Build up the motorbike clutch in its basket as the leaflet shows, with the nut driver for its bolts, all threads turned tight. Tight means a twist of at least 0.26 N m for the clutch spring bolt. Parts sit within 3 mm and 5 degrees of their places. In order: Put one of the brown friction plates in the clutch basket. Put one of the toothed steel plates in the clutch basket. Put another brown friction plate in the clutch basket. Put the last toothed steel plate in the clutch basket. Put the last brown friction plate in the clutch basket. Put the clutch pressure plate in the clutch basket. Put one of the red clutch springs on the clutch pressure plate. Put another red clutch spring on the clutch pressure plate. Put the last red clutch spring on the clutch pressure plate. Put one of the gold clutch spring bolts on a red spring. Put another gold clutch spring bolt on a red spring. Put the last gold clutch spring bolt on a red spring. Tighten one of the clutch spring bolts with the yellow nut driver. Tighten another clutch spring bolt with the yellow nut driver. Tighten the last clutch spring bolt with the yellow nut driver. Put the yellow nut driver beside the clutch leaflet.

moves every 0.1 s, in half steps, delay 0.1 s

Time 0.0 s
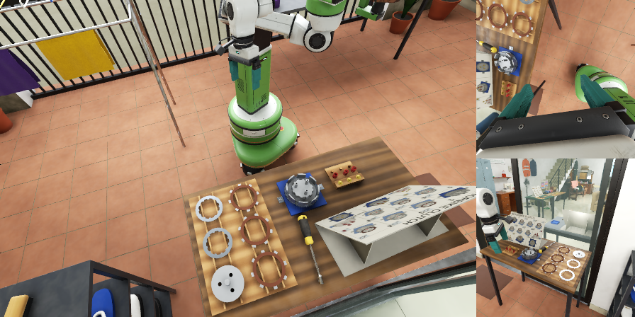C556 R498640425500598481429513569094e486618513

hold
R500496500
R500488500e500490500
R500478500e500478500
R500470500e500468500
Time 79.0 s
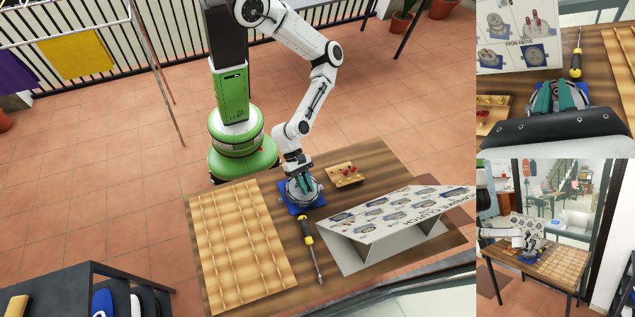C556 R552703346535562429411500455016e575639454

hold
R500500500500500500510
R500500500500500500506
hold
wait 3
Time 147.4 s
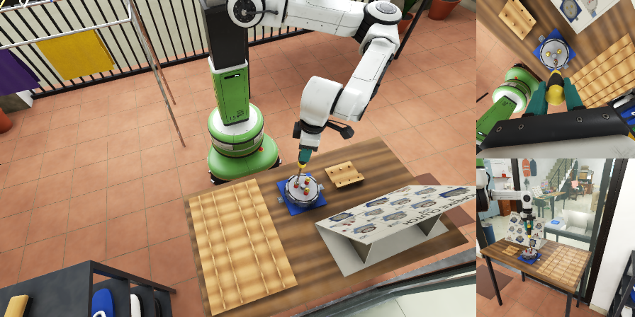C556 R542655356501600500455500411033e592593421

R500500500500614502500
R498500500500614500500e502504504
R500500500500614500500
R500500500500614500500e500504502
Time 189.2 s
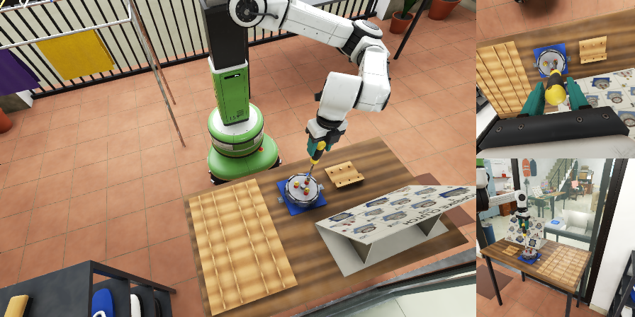C556 R553655359500600500592500539044e590610432

R500500500500384500500e500504502
R500500500500384500500e502498502
R500498500500386500500
R500498500500388500500e494518500
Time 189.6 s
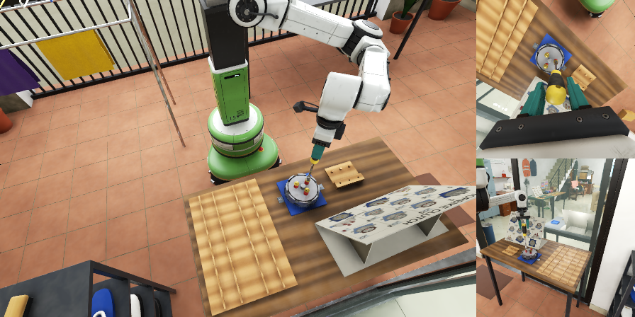C556 R553655359500600500532500595044e590609432

R500500500500388500500e502498502
R500500502500388500500e502496502
R500500502500408500500
R498500500500450500500
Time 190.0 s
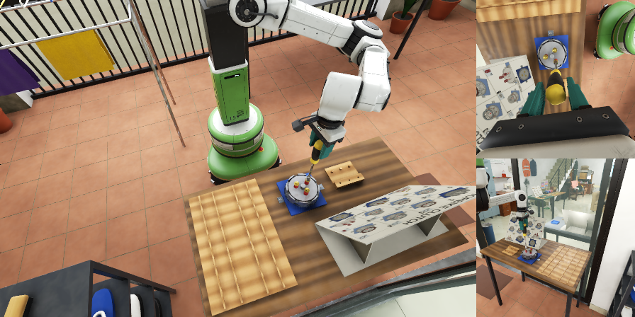C556 R553655359500600500445500583044e590612432

hold
hold
hold
R500498500498500500460
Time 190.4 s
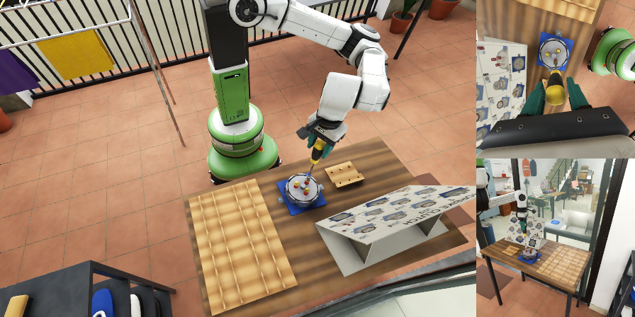C556 R553655359500600500434500575044e589612432

R500498500498500500460
R500500500500500500460
R500500500500500500460
hold
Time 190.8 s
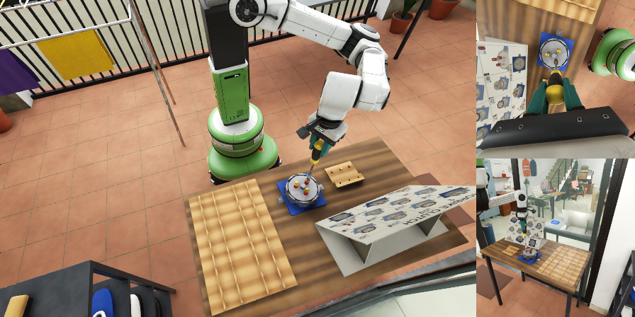C556 R553655359500600500434500575029e589612432

hold
R500500500500522500500e506484500
R500500500500566500500e518446501
R500500500500600500500
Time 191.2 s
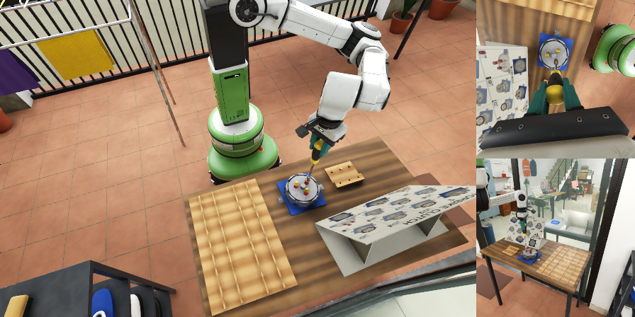C556 R553655359500600499451500587029e591608432

R500500502500612500500e510460498
R498500500500614498500
R500500500500616498500e506470494
R500500500500616498500
